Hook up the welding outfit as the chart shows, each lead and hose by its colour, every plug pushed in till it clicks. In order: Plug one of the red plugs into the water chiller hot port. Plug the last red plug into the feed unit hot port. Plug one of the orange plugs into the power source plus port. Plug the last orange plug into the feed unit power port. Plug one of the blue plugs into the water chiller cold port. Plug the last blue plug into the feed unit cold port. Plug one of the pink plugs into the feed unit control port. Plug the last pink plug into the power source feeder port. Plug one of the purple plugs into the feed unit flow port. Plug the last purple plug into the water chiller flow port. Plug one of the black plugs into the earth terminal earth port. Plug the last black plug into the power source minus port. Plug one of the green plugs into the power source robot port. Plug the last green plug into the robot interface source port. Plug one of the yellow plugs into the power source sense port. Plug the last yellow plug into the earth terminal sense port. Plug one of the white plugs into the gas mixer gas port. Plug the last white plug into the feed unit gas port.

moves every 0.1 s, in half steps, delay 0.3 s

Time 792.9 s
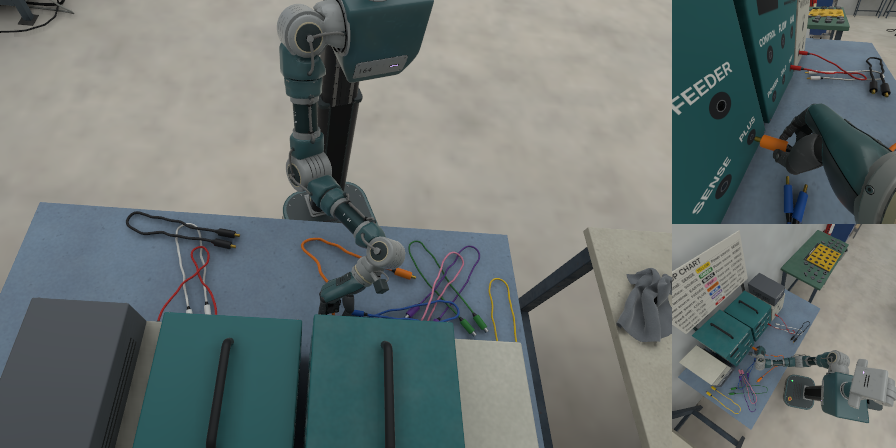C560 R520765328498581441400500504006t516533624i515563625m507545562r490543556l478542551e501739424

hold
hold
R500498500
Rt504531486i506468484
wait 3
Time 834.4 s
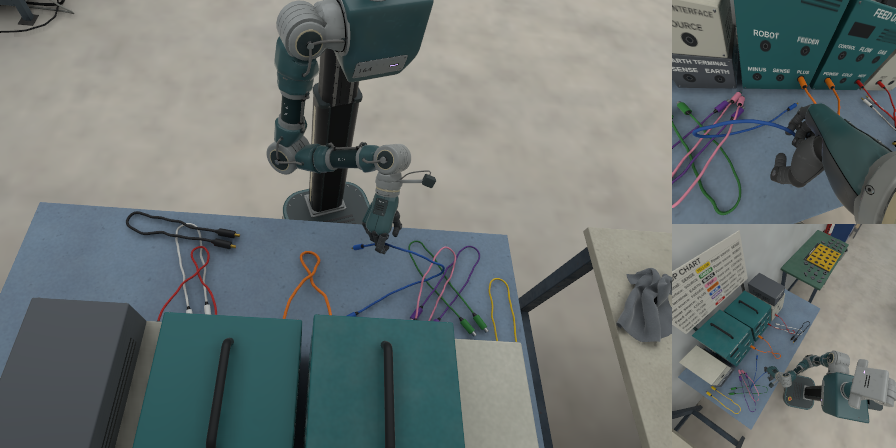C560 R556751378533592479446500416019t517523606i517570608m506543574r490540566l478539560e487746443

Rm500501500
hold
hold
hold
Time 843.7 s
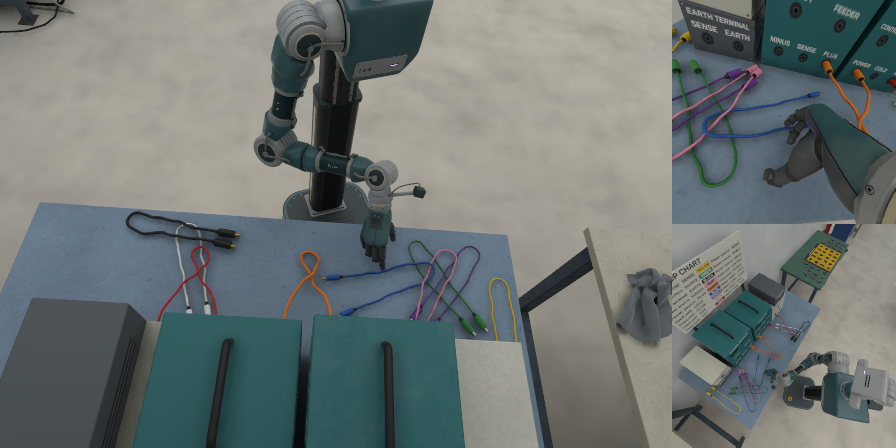C560 R557771382532594487464500407076t518497625i518600626m504575622r486561615l478546597e478746449

Rm500502500l501506497
Rl501503498
R502488502
R502472502
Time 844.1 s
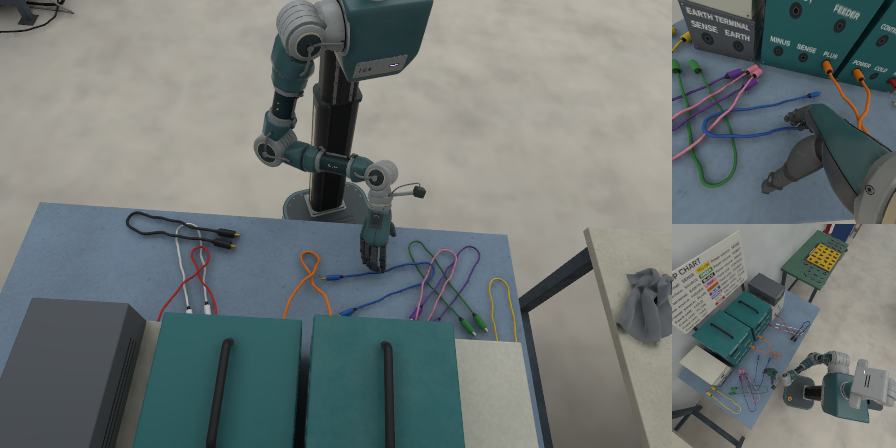C560 R557771382532594487464500407096t515488623i521605624m504606625r487606622l471603603e478746449

R502456502500502500500
R500450502500506502500e516500482
R500452500500514502500
R502456498500522500500
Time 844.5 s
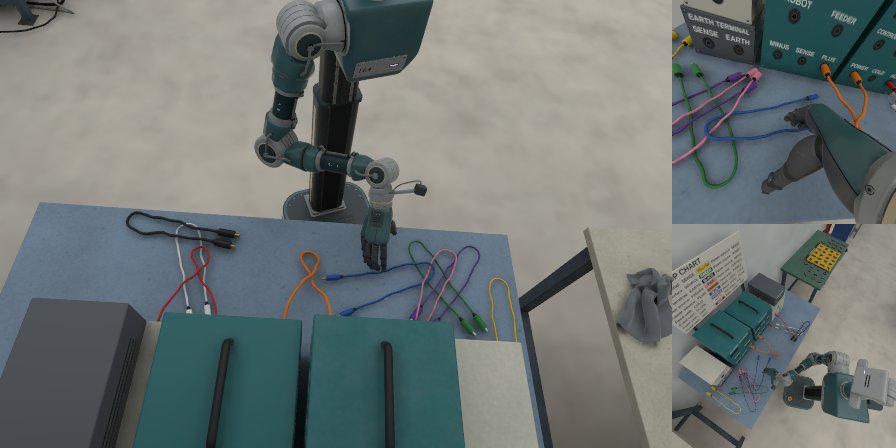C560 R557766381533594487463500407096t515488623i521605624m504606625r488607621l473602604e479746448

R504460496500528500500
R502462494500530500500
R502464494500532500500
R502466494500532500500
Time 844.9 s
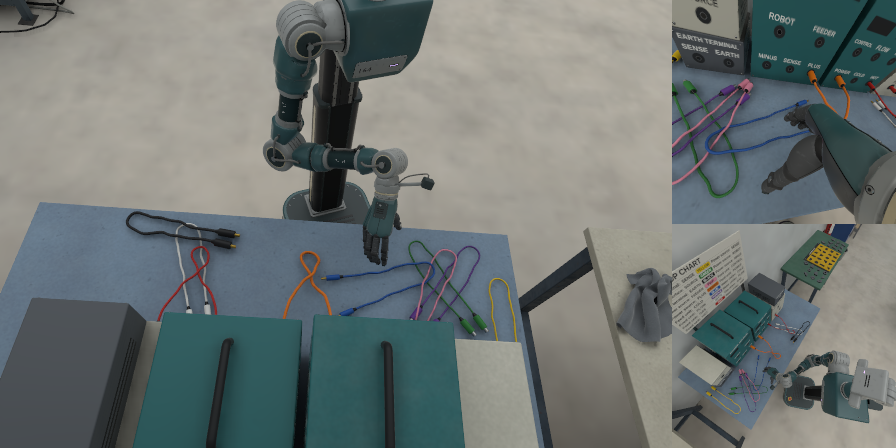C560 R557757380530594483450500413096t515488623i521605624m504606625r488607621l473602604e488747446

R502470494500530500500
R502476496500524502500e538494484
R502484500500514502500e522494486
R500492502500506500500
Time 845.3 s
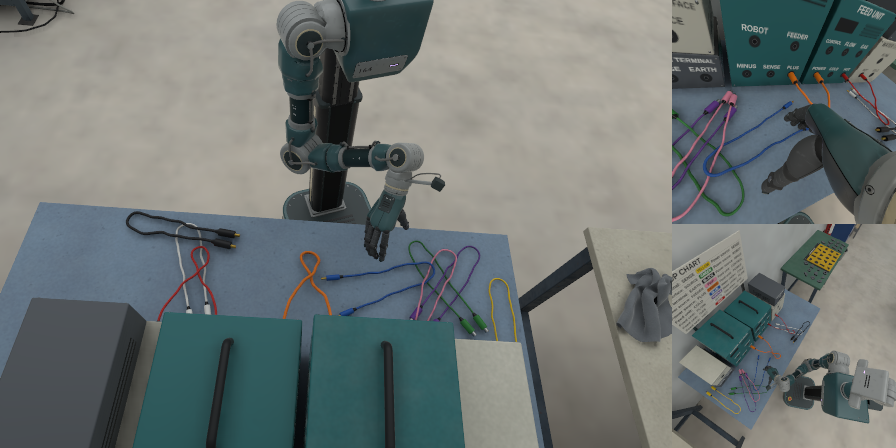C560 R557750378526594476432500427096t515488623i521605624m504606625r488607621l473602604e499747444

R500498502
hold
hold
hold
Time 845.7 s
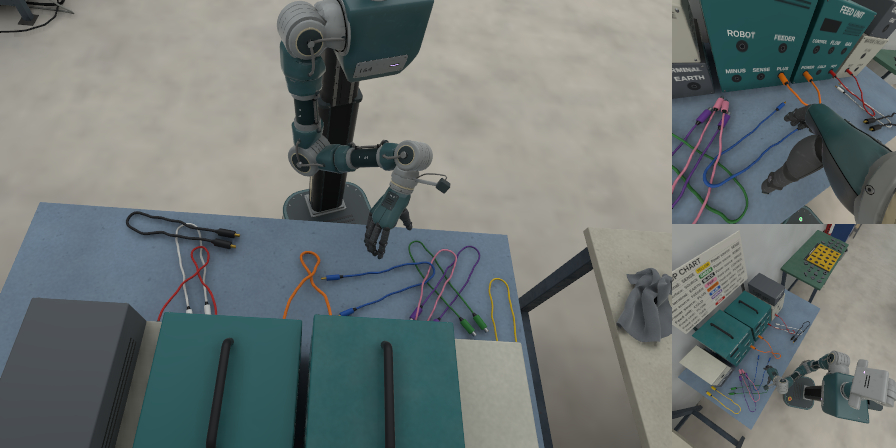C560 R557748378524594475427500432096t515488623i521605624m504606625r488607621l473602604e502746442

hold
Ri498500500m500487500r500495501l499502499
Ri496500500m500460490r500472499l500488505
Ri495500500m501444467r501440478l504456501
Ri496500500m502456454r502443452l507439476
Rm502480462r504468452l505456452
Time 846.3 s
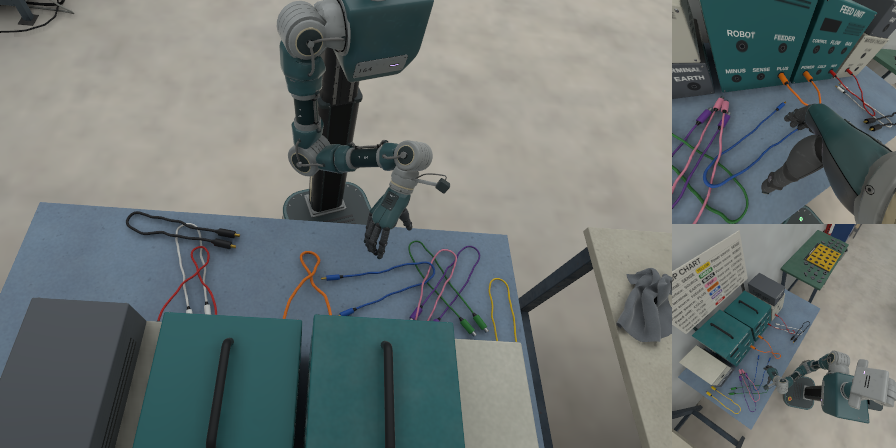C560 R557748378524594475427500432094t515488623i519606624m504587624r488596623l472599605e502746442

Rl502486460
Rl501500482
Rr500500495l501501494
Rr500501496 B501501501
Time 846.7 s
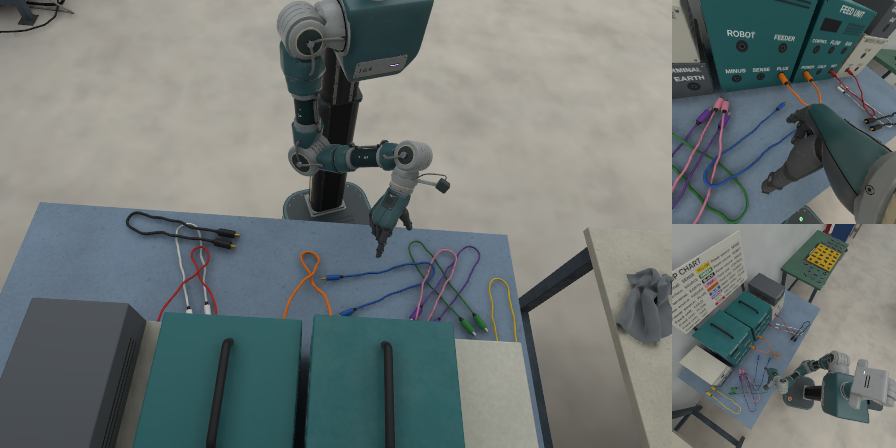C560 R557748378524594475427500432072t515488623i515605624m506544576r490539572l478538566e502746442

Rl500500498 B503508504
Rl500500499 B506518508
B509530513
B513540518
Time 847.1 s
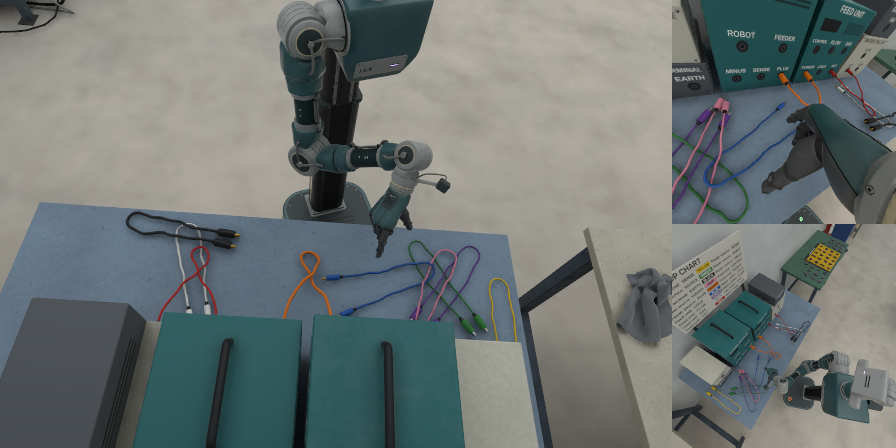C560 R558748378524594475427500431072t515488623i515606624m506543574r490540567l479539560e503746442

B516549523
B518556526
B519561528
B520564529
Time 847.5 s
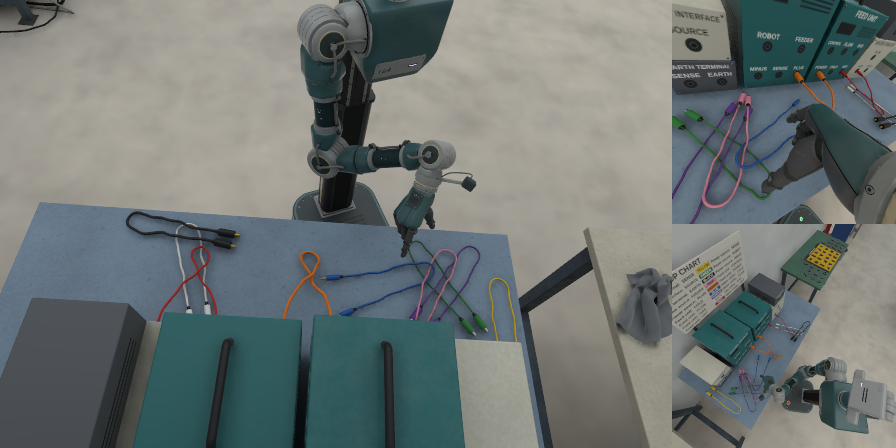C560 R576748379525594476430500428072t515488623i515606624m506543574r490540566l479539560e516746441

B520565530
B520564529
B519561528
B518556526
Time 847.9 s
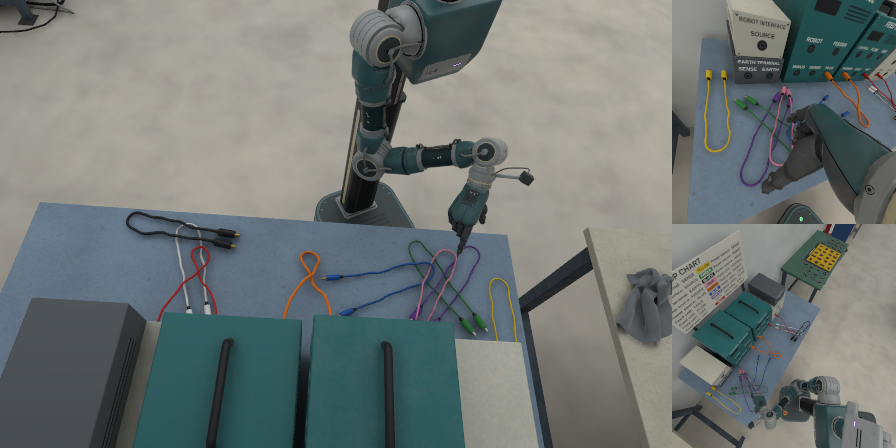C560 R613748384527594478436500423072t515488623i515606624m506543574r490540566l479539560e546746441

B516550524
B513542520
B510533515
B507522510
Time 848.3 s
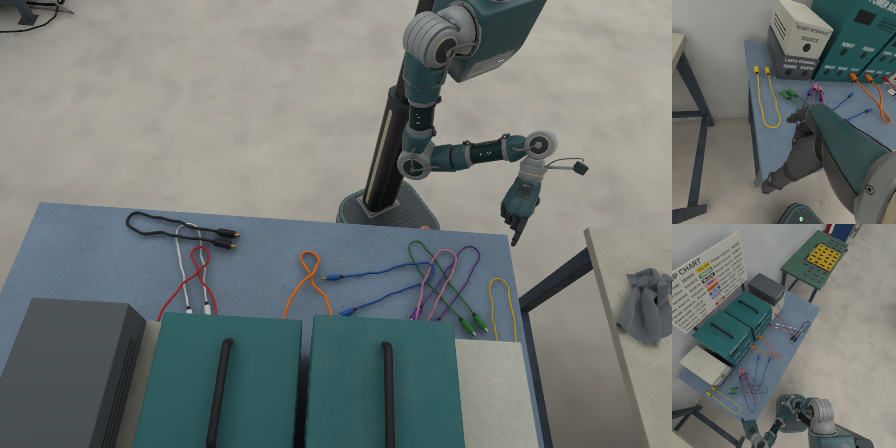C560 R651748393528594481444500417072t515488623i515606624m506543574r490540566l479539560e583746444

B504511505
hold
hold
hold
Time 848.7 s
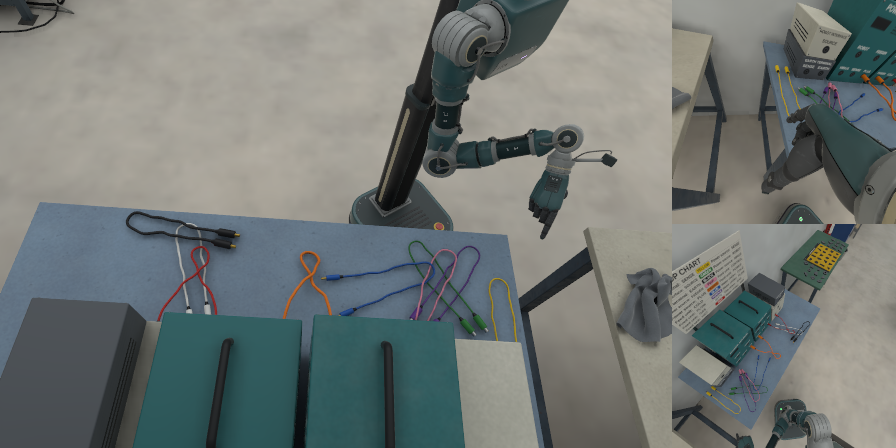C560 R666748397529594481446500416072t515488623i515606624m506543574r490540566l479539560e596746446

hold
hold
R478500488500506500500t500503501i500497501
R450500470498514499500t500505502i500490503r500500499
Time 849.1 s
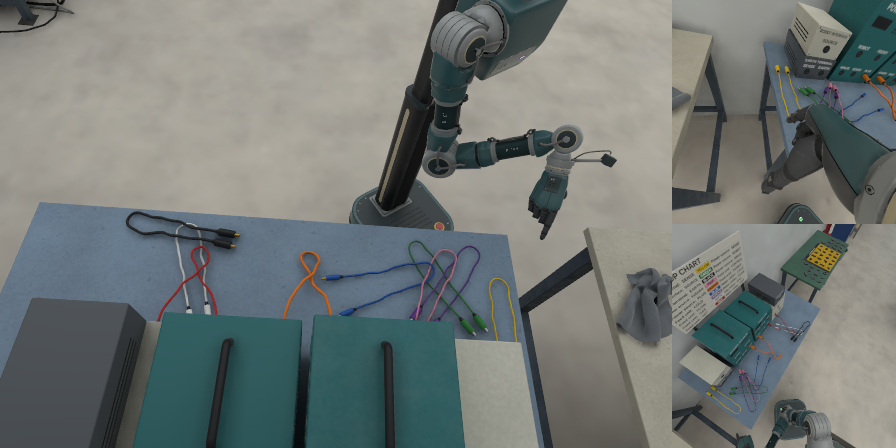C560 R664748397529594482446500416072t515488623i515606624m506543574r490540566l479539560e596746446

R427500456498518499500t500516503i500479504m500500497r500500497l500500498
R416502450499522498500t500503500i500494500m499500500r500500499l500500499e453500489
R411502445499524498500t500502499m500500501r500500501l500500501e450500486
R409502445498524499500t500502499i500502498l500500501e454498488
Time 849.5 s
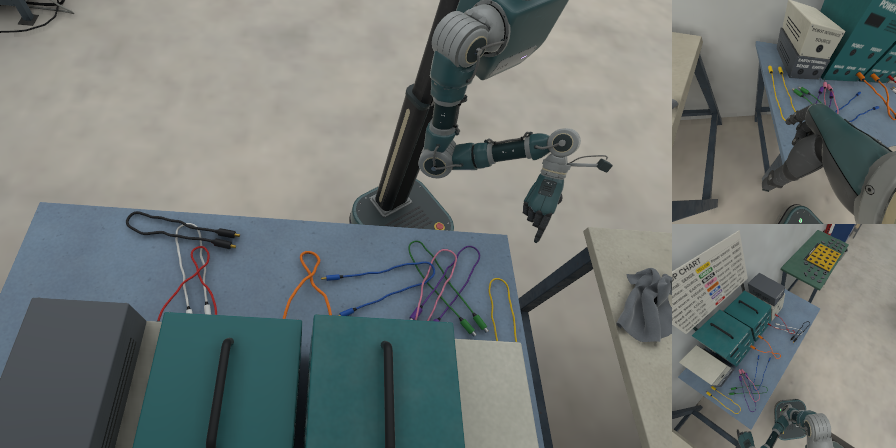C560 R656748391528594479440500420059t515495625i515594627m506543574r490540565l479539559e591746445

R411500445498524499500t500508498i500497499e457496491
R411500445498524499500t500510493i500493494e459494491
R412500443498524499500t500512485i500490486e474498503
R412502443498524499500t501512493i500490496m500500499r500500499e487502511
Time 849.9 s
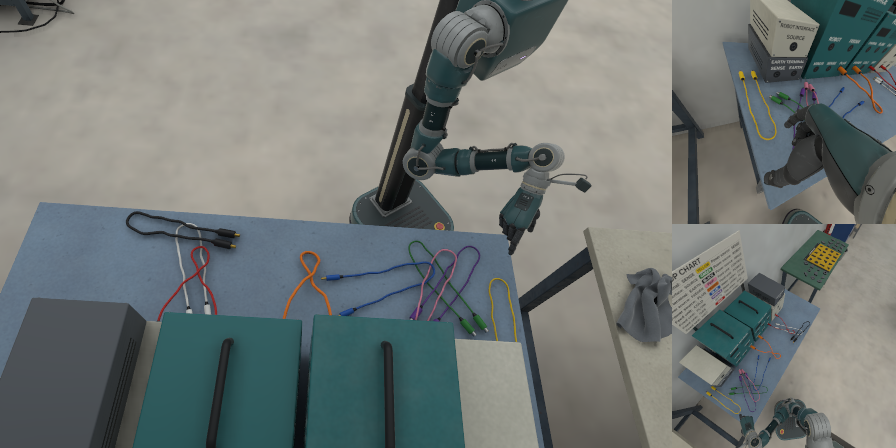C560 R636748378525593474427501432051t515501624i515591625m506543574r490540566l479539560e580746443

R411502445498524499500t501513498i501486497m500500497r500500497l500500498
R411502447498524501500t500501495i500499494m499500500r500500501l501500500
R411500447498526501500t501503492i501497490m500500501r500500501
R412500449498526499500t501503493i501497493l500500501e476492481
